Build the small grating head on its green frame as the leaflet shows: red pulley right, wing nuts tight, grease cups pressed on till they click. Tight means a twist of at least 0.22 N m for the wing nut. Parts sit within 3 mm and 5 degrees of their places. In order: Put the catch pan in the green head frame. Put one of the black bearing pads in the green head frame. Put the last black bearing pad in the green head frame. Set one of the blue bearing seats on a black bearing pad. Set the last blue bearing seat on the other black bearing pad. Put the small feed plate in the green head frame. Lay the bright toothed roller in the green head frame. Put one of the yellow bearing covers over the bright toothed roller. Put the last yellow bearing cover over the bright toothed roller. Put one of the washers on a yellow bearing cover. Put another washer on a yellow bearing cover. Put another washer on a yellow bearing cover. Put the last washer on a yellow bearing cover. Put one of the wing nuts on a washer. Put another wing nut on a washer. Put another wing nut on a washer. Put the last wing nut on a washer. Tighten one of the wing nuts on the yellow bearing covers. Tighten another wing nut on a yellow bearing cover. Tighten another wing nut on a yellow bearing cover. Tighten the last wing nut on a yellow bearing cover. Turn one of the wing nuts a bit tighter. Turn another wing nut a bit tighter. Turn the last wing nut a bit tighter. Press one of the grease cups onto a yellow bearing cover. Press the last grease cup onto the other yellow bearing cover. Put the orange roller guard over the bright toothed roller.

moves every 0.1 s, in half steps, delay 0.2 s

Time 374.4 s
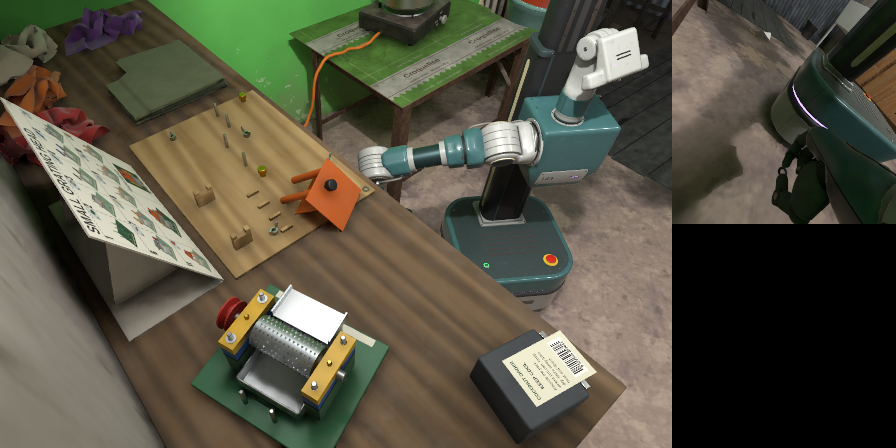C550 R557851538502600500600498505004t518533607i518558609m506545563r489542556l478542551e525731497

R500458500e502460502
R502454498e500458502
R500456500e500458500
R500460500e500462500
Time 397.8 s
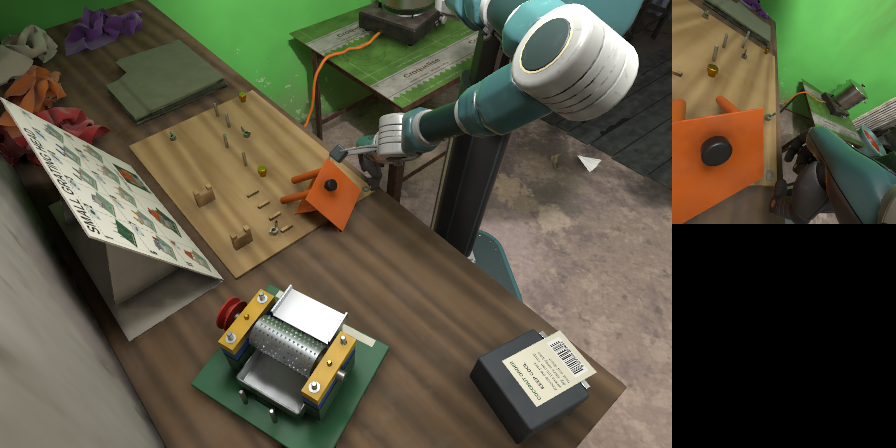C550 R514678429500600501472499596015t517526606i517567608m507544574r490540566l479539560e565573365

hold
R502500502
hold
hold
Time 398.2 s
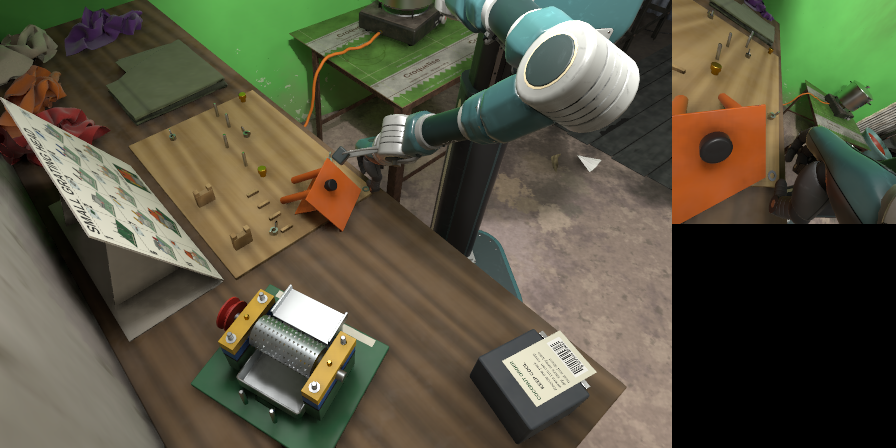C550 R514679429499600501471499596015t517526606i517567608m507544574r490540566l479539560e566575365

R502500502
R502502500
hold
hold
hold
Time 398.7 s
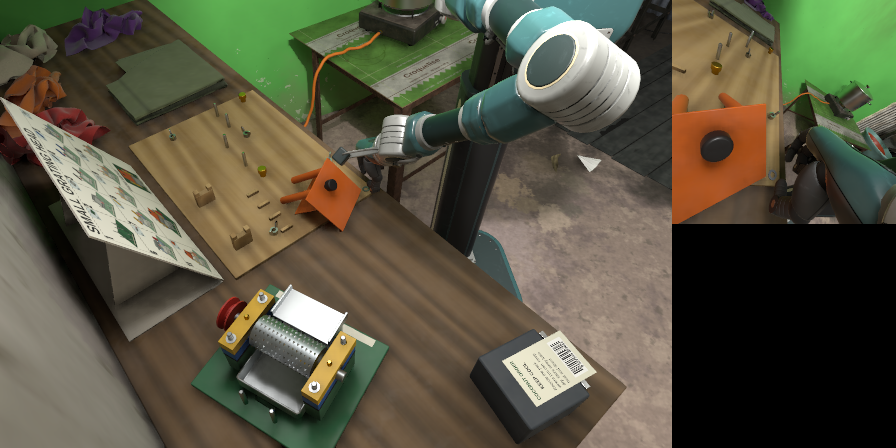C550 R514679429499600501471499596015t517526606i517567608m507544574r490540566l479539560e567575365

R500502504t500501500i500499500
R500506504t500503499i500497499m500500499r500500499l500500499e498512500
R500510504t500503500i500498500m500500501r500500501l501500500e500518500
R500510504t500502500m499500500r499500500l500500499e500518500
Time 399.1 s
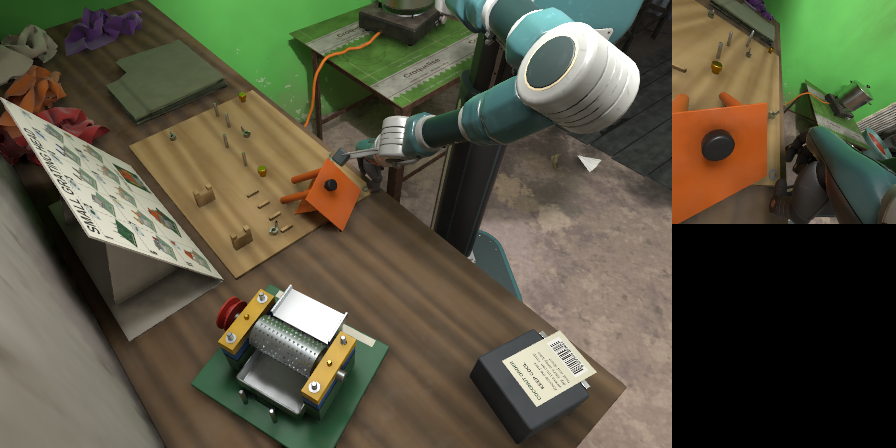C550 R514680429499600501471499596014t517526606i517567608m507544574r490540566l479539560e566575365

R500510504t500503499i500497499m500500498r500500498l500500498e502518500
R500510504t500499500i500499500m499500500r499500500l499500500e504518500
R500510504t500501499i500497499m500500499r500500499l500500499e500516500
R500512504498500498500t501499501i500501501m500500502r500500502l501500501e498520500
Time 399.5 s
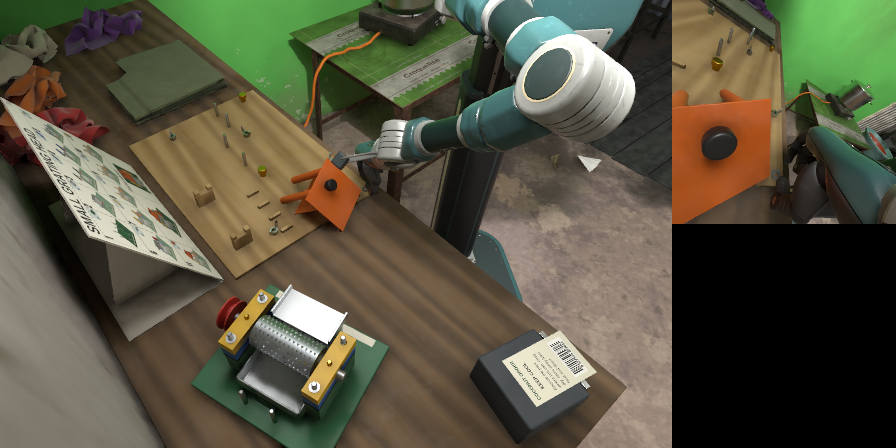C550 R514682429500600501471499596009t517530606i518564607m506544573r490540565l478539558e567578365

R500512504l501500501e504522500
R502510502r500500501
R502510502
R502510502
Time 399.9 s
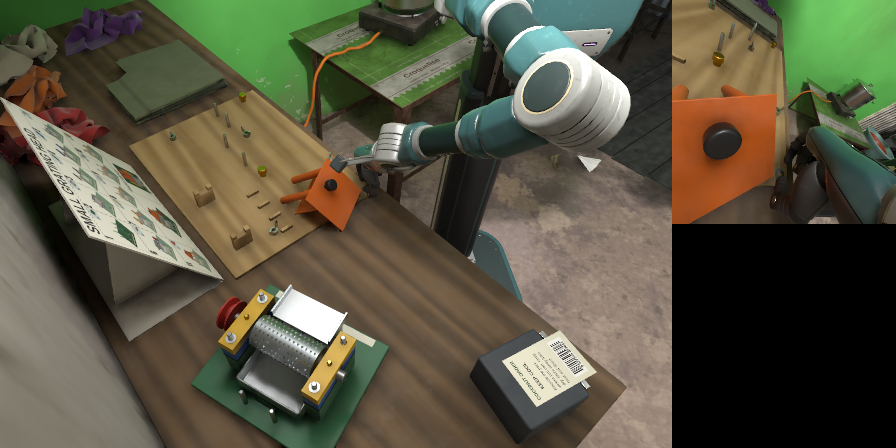C550 R513685430500600500471500596010t518529606i518565608m506543574r490540566l479539559e567582365

R500508502
R500506502e506510500
hold
R502502504
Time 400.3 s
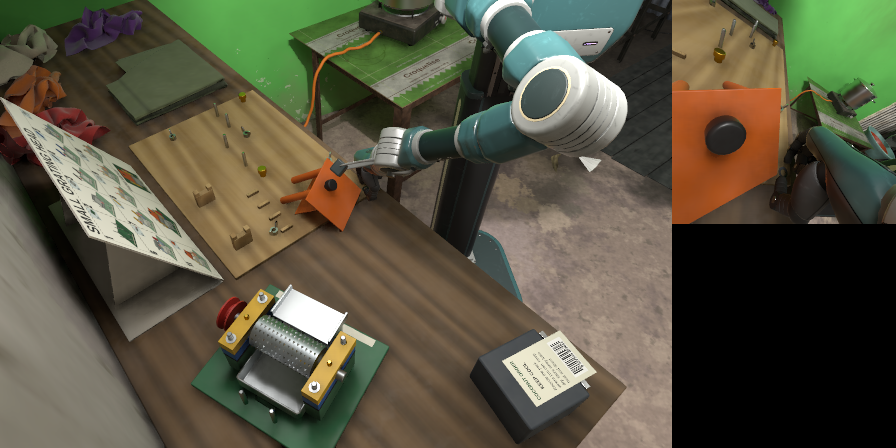C550 R513687430501600500471500596010t518529606i518565608m506544574r490540566l479539560e567584365

hold
R502504502
Rt499500500
R502500502
Ri499501501
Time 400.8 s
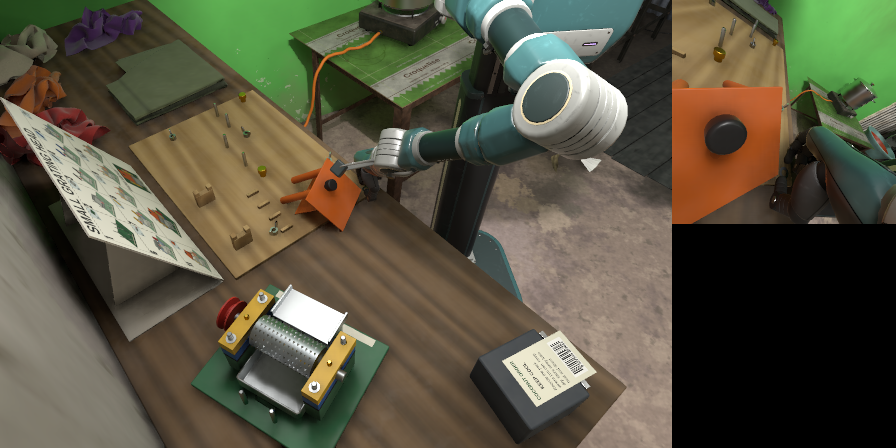C550 R513687430500600500471500596010t518529606i518564607m506544574r490540566l479539560e568586365

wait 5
R502500502502502502500
Ri499501501
R502502502502500500500
hold
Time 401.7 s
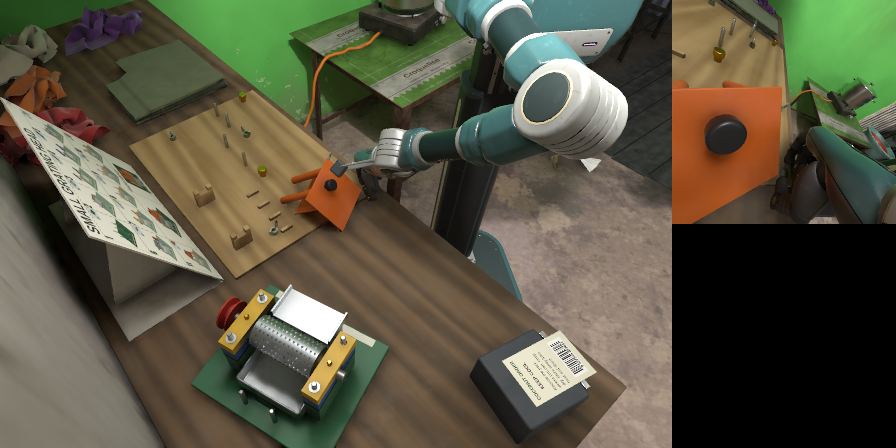C550 R513687430500600501472499596010t517529606i518564607m506544574r490540566l479539560e569586365

hold
Rt501501500i500499501
Rt500505500i500495500
hold
Ri501495500
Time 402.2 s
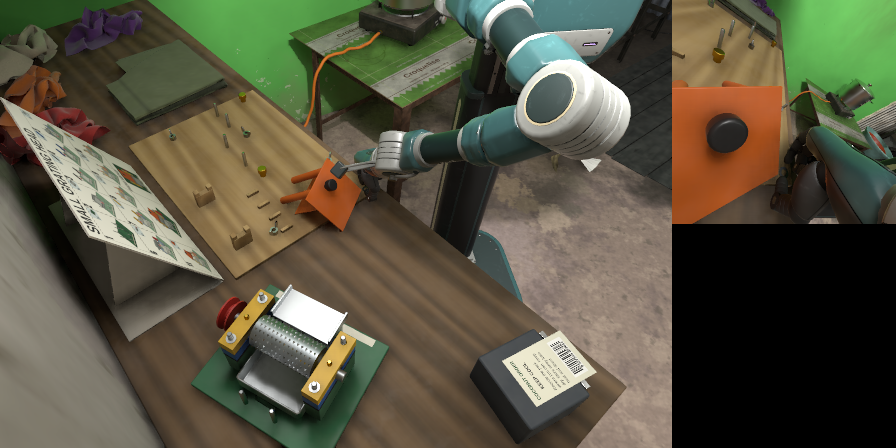C550 R513687430500600502472498596010t517529606i518564608m506544574r490540566l479539560e569586365

Ri500495500
Ri500498500
Rt500499499m500500499r500500499l500500499
Rt501502498i501497498m500500497r500500497l500500498
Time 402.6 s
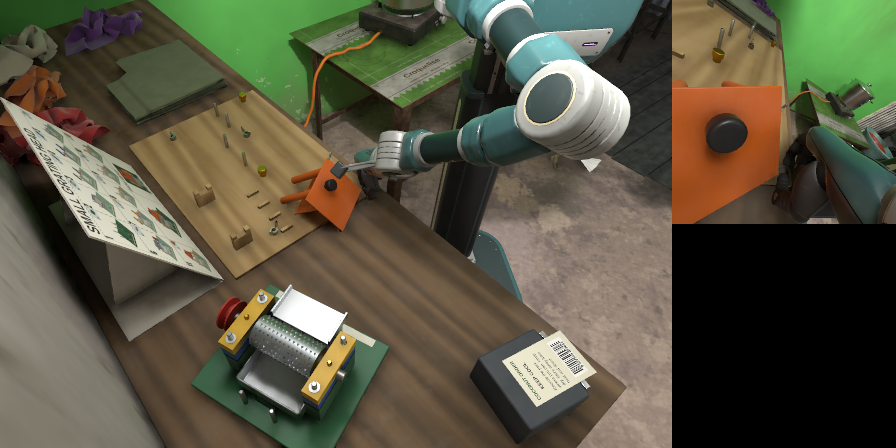C550 R513687430500600502472498596003t517533606i518559608m506544574r490540566l479539560e569586365

Ri501496498l501500497
Rt501505498i501495498m500500497r500500497
Rm500500497r500500497l501501497
Rm500500497
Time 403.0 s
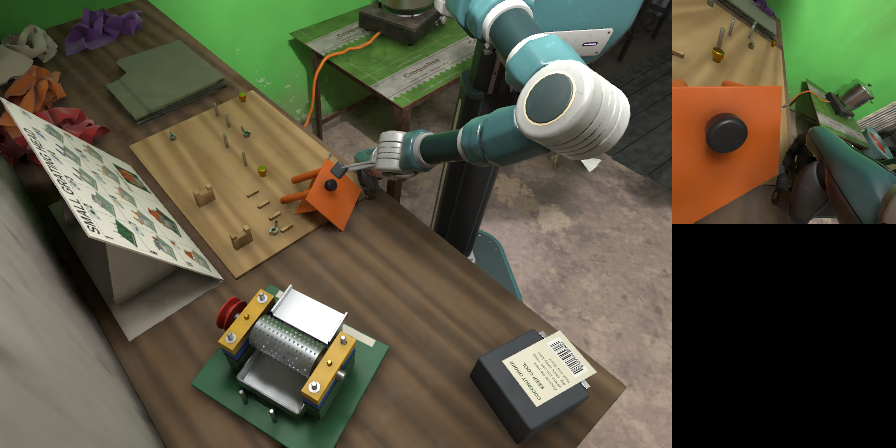C550 R513687430500600502472498596003t518533606i519559607m506544572r490540564l479539557e569586365

Rm500500497r500500497l500500498
R502500502m500500497r500500497l500500498
R502492502
R502482502t500504498m500500497r500501497l500501498e494480498
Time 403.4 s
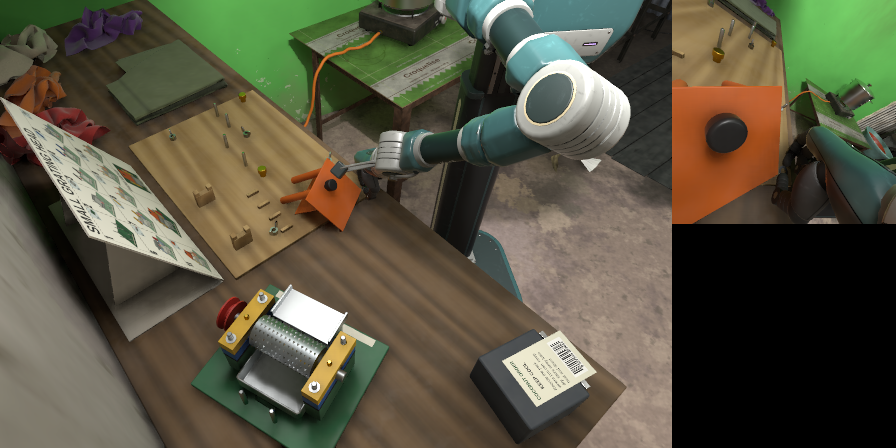C550 R513687430500600502472498596003t518533606i519559607m506544568r490540560l479540555e569586365

R502468502500504502500
R502454502500508500500e480442499
R506422498500522500500m500501498r500501499l500501499e480408505
R508388492500536500500e496378518
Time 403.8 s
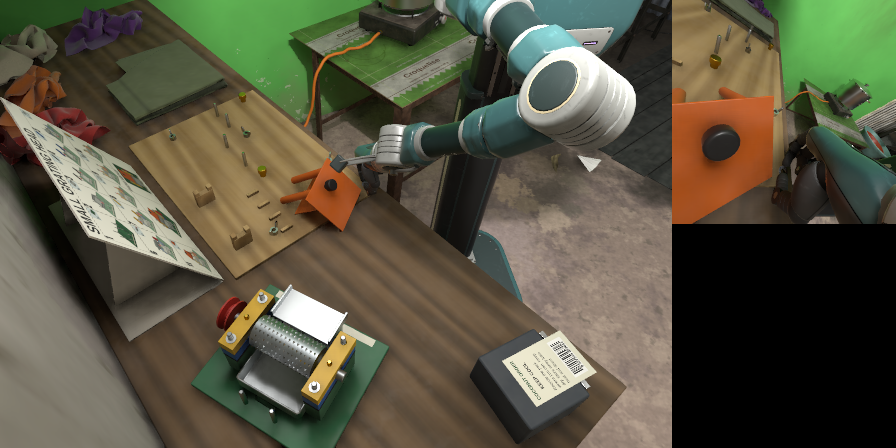C550 R514682430499600502473498596003t518533606i518559608m506544565r490541557l478541552e569582365

R516372482500548500500e517370534
R523370467500554500500r500501499l500501499e523370549
R529380445502560500500e518374560
R530392425502564500500e500384564
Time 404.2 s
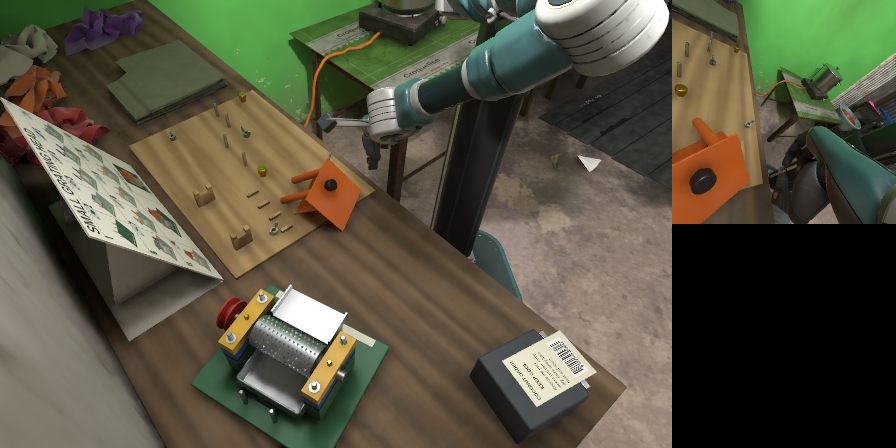C550 R516659426501600501501499600004t518533606i518559608m506545563r490541557l478541552e567558369

R526412405502566500500e474400561
R521432391500566500500e447416555
R515450384500568498500e423436546
R509464378500568498500e425464524
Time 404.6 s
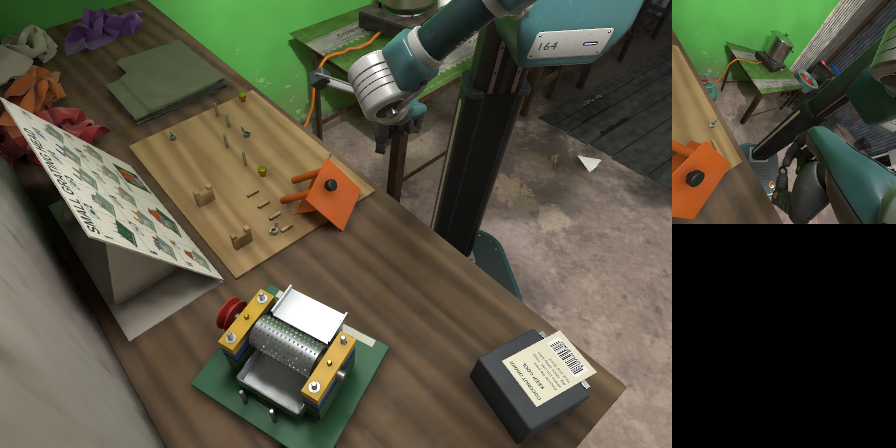C550 R521637409501600501546498589004t518533606i518559608m506545563r490542556l478542551e568532382

R501476374500568498500e444498497
R497484372498568500500e458518481
R489492372498568500500e459530473
R479498372498568500500e463540465
